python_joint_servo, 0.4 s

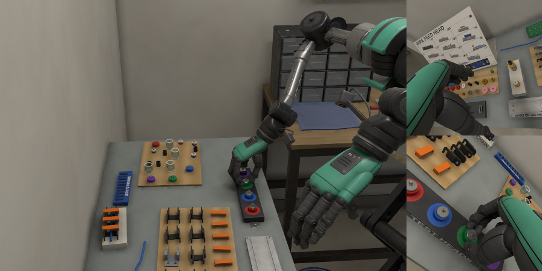R joints 83 94 -114 129 -156 48 -99, 376 -357 33, 0 1 -100, 97 -25 0, 18, tips 14 30 124, 24 64 126, 6 63 125, -10 40 64, -21 39 58. L joints 66 34 -32 101 42 -103 34, 564 191 322, 0 0 -100, -100 0 0, 96, tips 15 12 123, 21 -106 124, 4 -106 125, -13 -107 122, -28 -104 102. Torso joints 283. Base. Camera 1029 693 827, -39 -79 -47, -90 44 0
right.servo_j([1.442, 1.639, -1.985, 2.259, -2.722, 0.833, -1.733])
right.gripper.move(0.018)
right.move_thumb(0.014, 0.030, 0.124)
right.move_index(0.024, 0.064, 0.126)
right.move_middle(0.006, 0.063, 0.125)
right.move_ring(-0.010, 0.040, 0.064)
right.move_little(-0.021, 0.039, 0.058)
left.servo_j([1.159, 0.591, -0.561, 1.764, 0.733, -1.799, 0.590])
left.gripper.move(0.096)
left.move_thumb(0.015, 0.012, 0.123)
left.move_index(0.021, -0.106, 0.124)
left.move_middle(0.004, -0.106, 0.125)
left.move_ring(-0.013, -0.107, 0.122)
left.move_little(-0.028, -0.104, 0.102)
torso.move(0.283)
base.move(0.000, 0.000, 0.000)

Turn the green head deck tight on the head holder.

right.servo_j([1.417, 1.304, -1.905, 2.185, -2.504, 1.552, -0.861])
right.gripper.move(0.002)
right.move_thumb(0.018, 0.047, 0.119)
right.move_index(0.023, 0.054, 0.123)
right.move_middle(0.006, 0.056, 0.122)
right.move_ring(-0.010, 0.040, 0.061)
right.move_little(-0.021, 0.040, 0.054)
